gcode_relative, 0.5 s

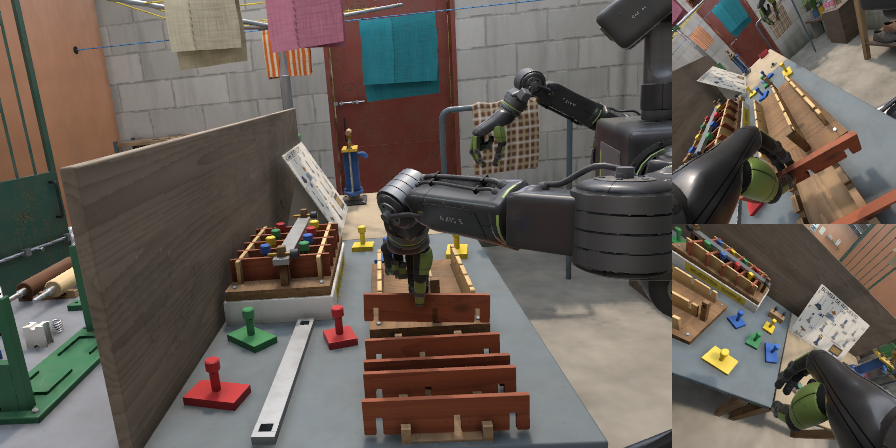R 302 -451 214, 0 0 -100, 100 0 0, 15, tips 15 32 124, 24 62 126, 6 62 126, -10 40 66, -22 39 60. L 420 200 94, 1 -5 -100, -18 98 -6, 4, tips 15 -37 124, 24 -55 126, 6 -56 125, -10 -40 60, -21 -40 54. Base. Camera 304 1047 436, 27 -93 -24, -96 -26 -9

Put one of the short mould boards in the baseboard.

T1 G91 G1 X0.0 Y-0.1 Z0.0 A0.0 B0.0 C0.0 S15.2
T2 G91 G1 X14.4 Y-83.4 Z60.6 A0.0 B0.0 C0.0 S0.0
T2 M100 (ring) 0.2 -0.9 -2.5
T2 M100 (little) -0.5 -0.9 -2.2
